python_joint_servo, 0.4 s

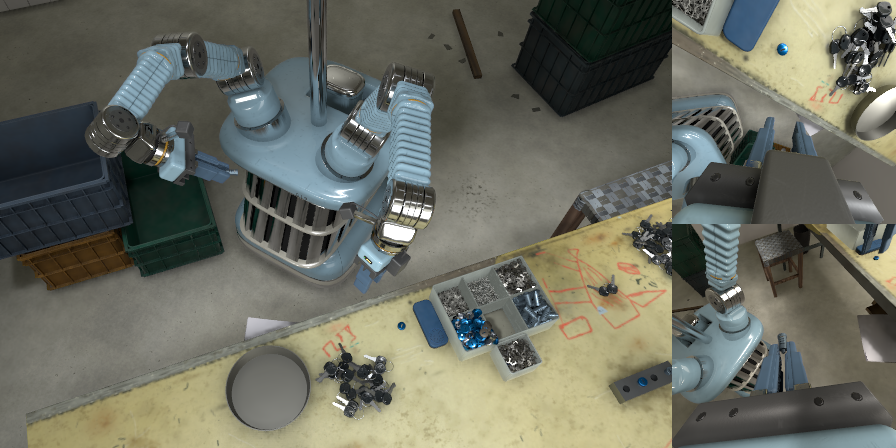R joints -32 45 -11 43 38 110 86, 471 85 127, -47 57 -67, 76 65 0, 10. L joints 5 14 -18 63 -2 87 52, 503 446 79, 22 -13 -97, 94 -22 24, 28. Torso joints 252. Camera 942 622 1028, -46 -26 -85, -51 86 1
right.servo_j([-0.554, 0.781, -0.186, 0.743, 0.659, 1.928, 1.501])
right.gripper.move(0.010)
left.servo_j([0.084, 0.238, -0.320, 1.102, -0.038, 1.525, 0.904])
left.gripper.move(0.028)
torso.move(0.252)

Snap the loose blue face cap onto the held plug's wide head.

right.servo_j([-0.554, 0.782, -0.186, 0.742, 0.659, 1.929, 1.501])
right.gripper.move(0.006)
left.servo_j([0.146, 0.455, -0.411, 0.804, -0.070, 1.703, 1.171])
